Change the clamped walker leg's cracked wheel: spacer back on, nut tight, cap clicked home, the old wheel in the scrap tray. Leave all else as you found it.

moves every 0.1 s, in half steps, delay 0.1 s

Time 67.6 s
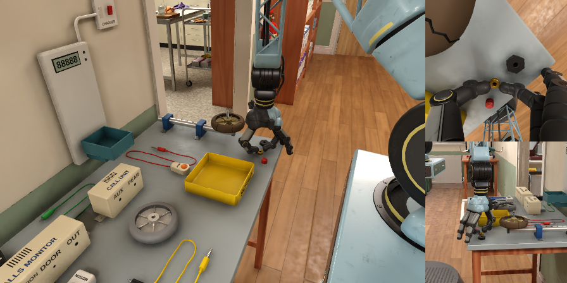C532 R541639452502600501596498528018t500476658i530600674m500517660r470595676e534465401

Rt500491500i500508496m500511500r500519489
Rt500490501i500515491m500511500r500520488
R503502501t500494500i500515490r500518488
Rt500498500i500517486r500511492
R500496500i500509492r500507494
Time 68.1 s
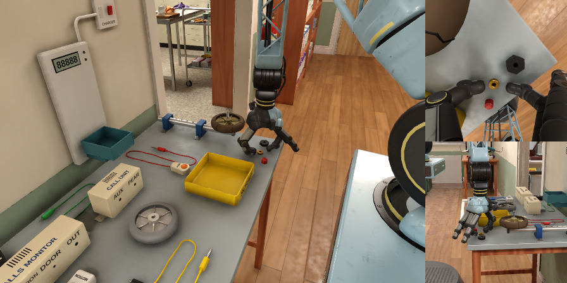C532 R541639452500600500596500528040t500467658i530620661m500530660r470621660e536466402

R500484500i500505495
R500466500i500505496r500505496
R499442498i500503497r500503497e506460466
R499424498i500503497r500504496
R499404503r500502498
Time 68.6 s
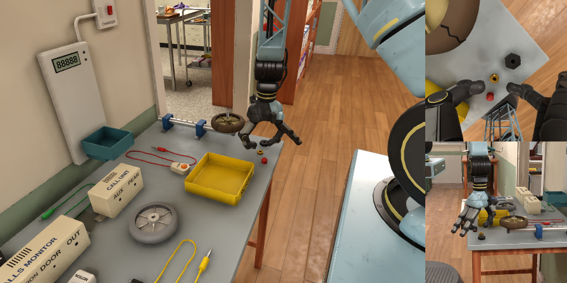C532 R541629451500600500596500528040t500467658i530624657m500530660r470623658e537458396

R497392504
R487392511
R476404520
R458426536499506498500
R444446549499512498500
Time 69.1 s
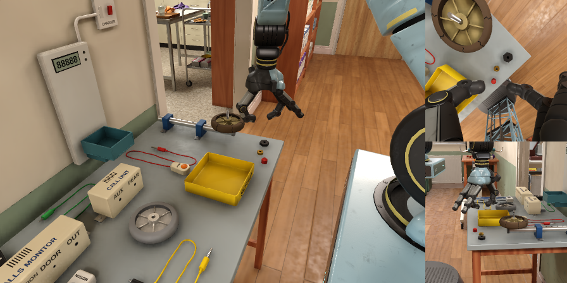C532 R537605455500600500596500527040t500467658i530625657m500530660r470625656e536447381

R426470563500522500500
R418490573500528500500
R418506573500532500500
R425516565500530500500
R443528548501522502500
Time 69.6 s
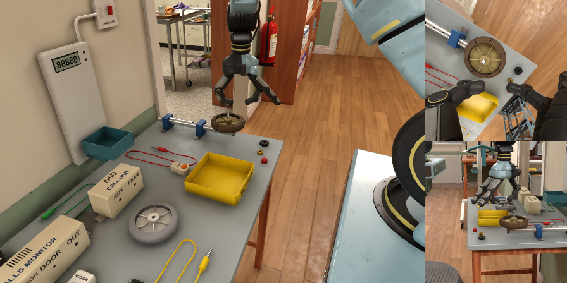C532 R518602472501600499600500504040t500467658i530625657m500530660r470625656e522456385

R464538531501512502500
R483554515
R495564504
R500564500e498530528
R502554499e501524524
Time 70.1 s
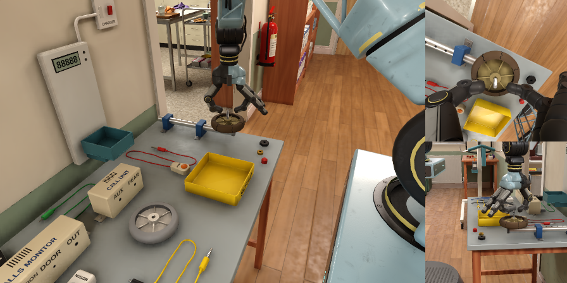C532 R513615476500600499600500498040t500467658i530625657m500530660r470625656e518466393

R500536500e501518515
R500524500e498512510
R500512500e500506504
Re499502503
hold
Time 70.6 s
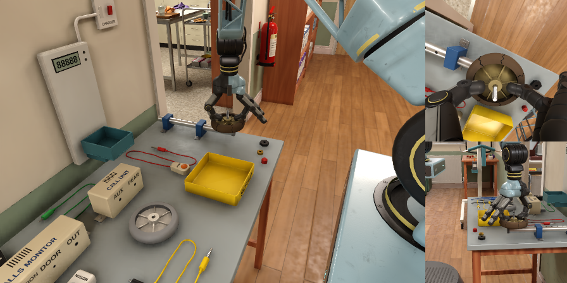C532 R513620476499600500600501498040t500467658i530625657m500530660r470625656e518469395

Rm500501501
hold
Rt500504500m500497501
Rt500506500m500496500
Rm500495500
Rm500495500
Rt500503500m500495500
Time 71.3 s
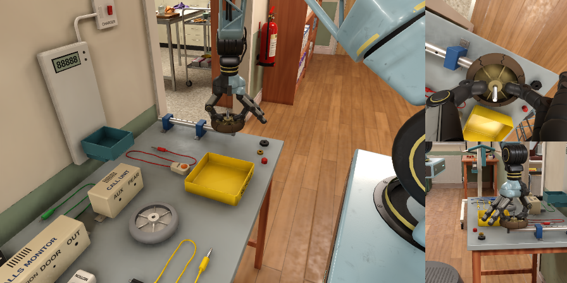C532 R512620476499600500600501498031t500471658i530625657m500526660r470625656e518469395

Rt500503500m500495500
Rt500504500m500495500
R502504499t500504500m500496501
Rt500505499m500495500
Rt500505499m500495500
Rt500505499m500500499
Rt500503498i500499501m500494497r500499501
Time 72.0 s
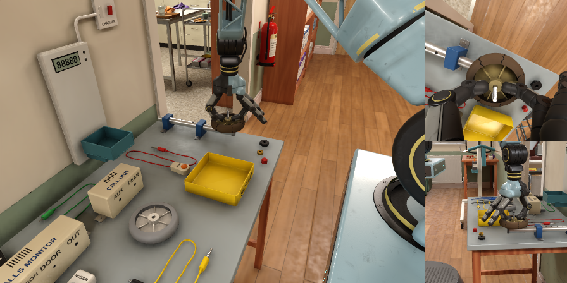C532 R512620476499600500600501498023t500475659i530625657m500521661r470625656e518469395

Rt500509495i500494505m500484491r500494506
Rt500515491i500493506m500474485r500493506
R502500499t500517491i500492506m500473484r500493506
R500492500t500517491i500492506r500492506
R500480500t500518491i500492506m500474484r500492506
R500466500i500492505m500473484r500492506
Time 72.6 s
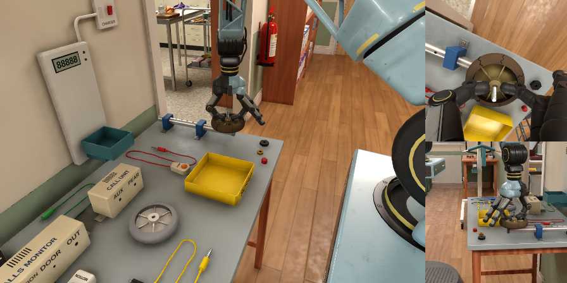C532 R513620476500600500600500498019t500476658i530614665m500518660r470615665e518468395

R500450500i500492505m500473483r500492505
R500434500i500492505r500492505
R499426498i500492505
R499430498i500492504r500494503
R500446491499502498500i500493503
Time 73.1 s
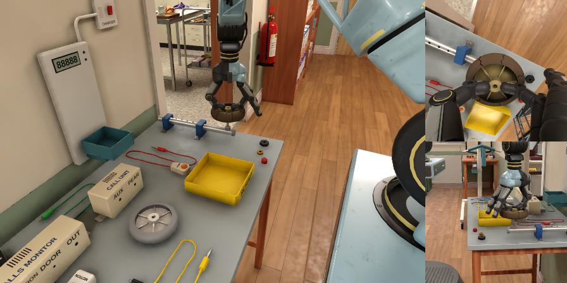C532 R513606476500600500600500499018t500477658i530602673m500518660r470604672e520460388

R498462477499504498500
R495472453500510500500i500496502r500496502
R492480428500516500500
R492486410500522500500
R487492395500524500500r500497501
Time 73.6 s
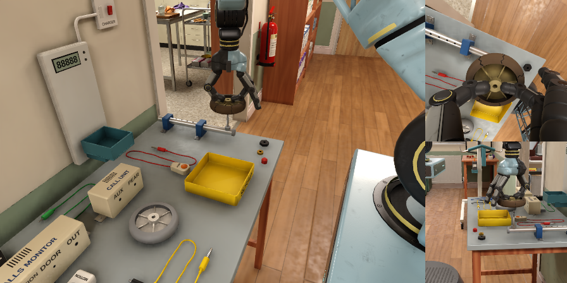C532 R512598465500600500600500490018t500477658i530595676m500518660r470598675e519451377

R486496389499524498500
R488498388499524498500
R488500388497522499500
R488500388498524501500
R487508391498520501500e507470441
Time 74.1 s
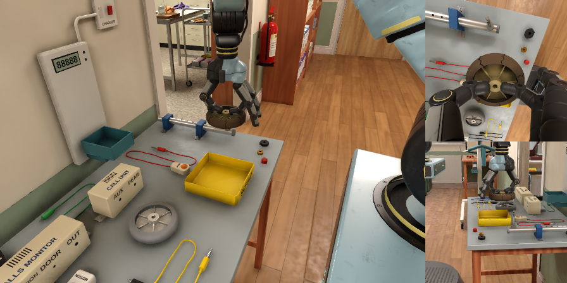C532 R509597438500600500595500470018t500477658i530594677m500518660r470595676e518442359

R487520395499516498500e503478452
R491538409499508498500e493492472
R494554427
R494568452
R496576473
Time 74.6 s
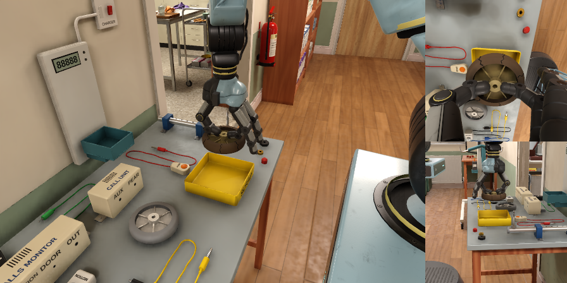C532 R507606415500600500592500461018t500477658i530594677m500518660r470595676e516441354

R498572487
R502556495
R502534499
R500514500
hold
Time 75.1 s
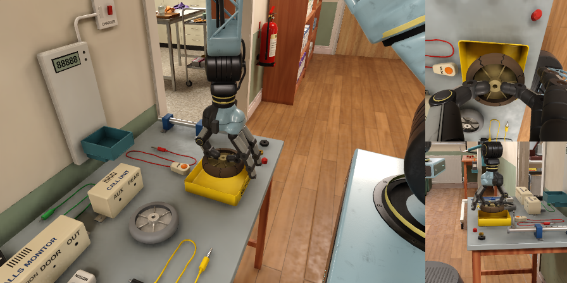C532 R507620413500600500592500461018t500477658i530594677m500518660r470595676e512447363

hold
hold
hold
R499510498500502500500
R500522496
R501538497498502501500
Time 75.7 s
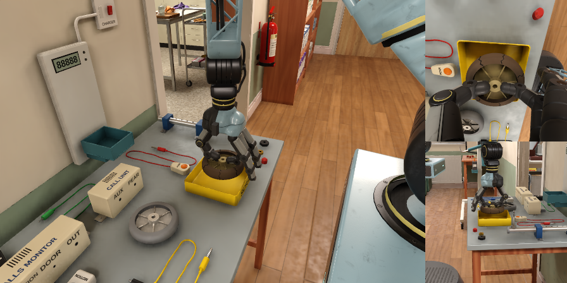C532 R507622412500600500592500460018t500477658i530594677m500518660r470595676e511448364

R502544499
R501544502
R500534500
R499524498
R500516500
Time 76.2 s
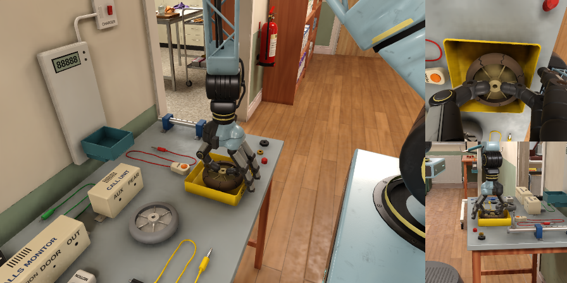C532 R507632412500600499592500460018t500477658i530594677m500518660r470595676e510455373

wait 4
R500500500t500513493m500478487
Rt500505498m500492497
Rt500499500m500499500
Rm500501500
Rt500499500
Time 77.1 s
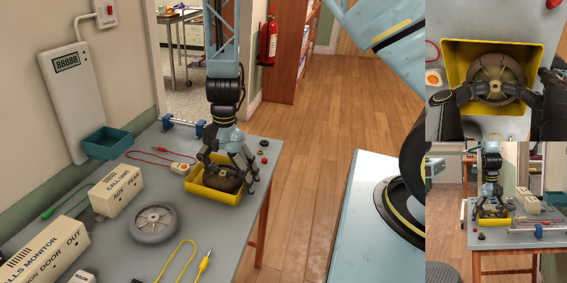C532 R506633412500600499592500460022t500475658i530594677m500520661r470595676e510455373

Rm500500499
Rt500497500m500502500
Rt500493500i500510495m500508499r500510495
Rt500489500i500517491m500512499r500519490
Rt500493500i500517490m500509500r500520488
Rt500498500i500516489m500504500r500514490
Rt500497502i500516488m500497499r500511490
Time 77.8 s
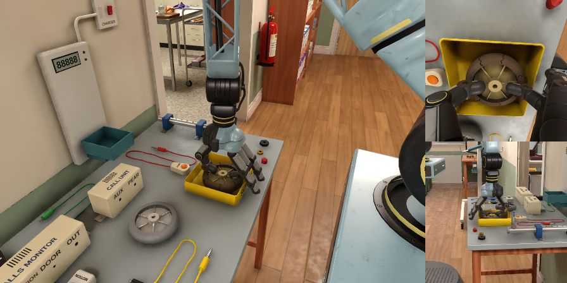C532 R506633412500600499592500460041t500467658i530611668m500531660r470614666e510455374

Rt500504500i500507495m500486495r500508494
Rt500514494i500495504m500478490r500503497
R500498500t500501500i500503497m500505502r500508493
R500486500t500497501r500506495
R500470500t500494502m500516505
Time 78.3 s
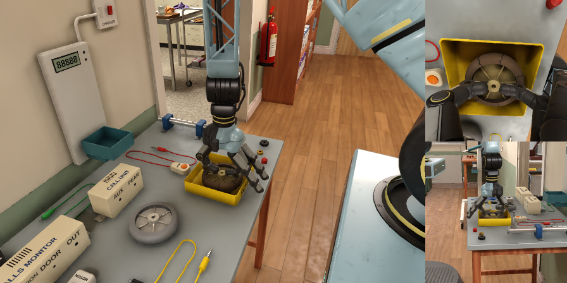C532 R506633412500600499592500460027t500472657i530620661m500522657r470622659e510455373

R500450500m500506501
R496438497t500499500m500501500
R488434488
R475440476
R454452460500496500500
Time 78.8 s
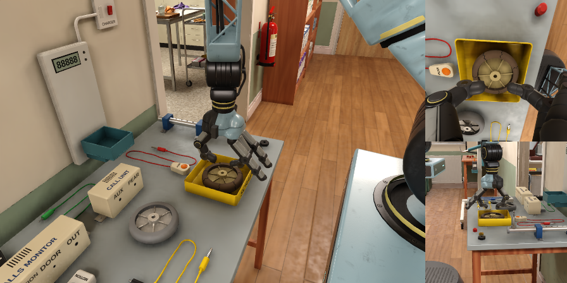C532 R505619411499600499592500460041t500467658i530625657m500531660r470625657e512446359

R435466445502490499500
R423480433502482499500
R418490427499476498500
R416496427498474501500
R416498427500474500500e482500453
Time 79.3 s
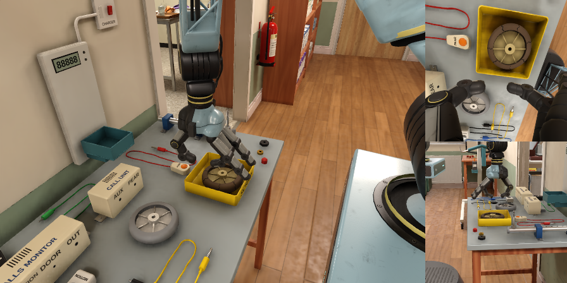C532 R488613396500600500596500472041t500467658i530625657m500531660r470625657e507443342

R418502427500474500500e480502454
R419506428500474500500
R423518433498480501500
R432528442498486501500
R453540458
